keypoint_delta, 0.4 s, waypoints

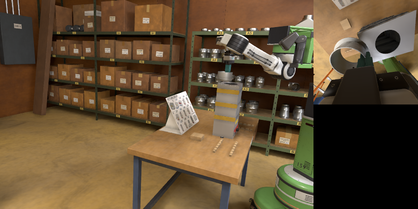R 510 129 1633, 0 100 0, 61 0 79, 4. Base. Camera 604, 1 22 97, 100 -4 0

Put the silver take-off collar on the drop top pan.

R562506577504500504498500497 B500500500
